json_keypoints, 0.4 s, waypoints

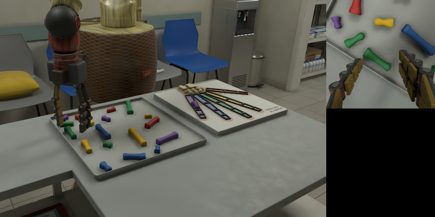R 408 -558 867, 0 0 -100, 94 35 0, 69. Base. Camera 1137 -1062 1289, -57 72 -40, 78 63 2
{"arm": {"points": [408.2, -557.3, 986.8, 366.8, -573.4, 866.8, 449.7, -542.0, 866.8]}, "base": [0.0, 0.0, 0.000]}

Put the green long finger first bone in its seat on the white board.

{"arm": {"points": [406.4, -555.5, 987.0, 362.2, -548.0, 866.7, 452.0, -564.0, 867.3]}, "base": [0.1, -0.1, 0.000]}
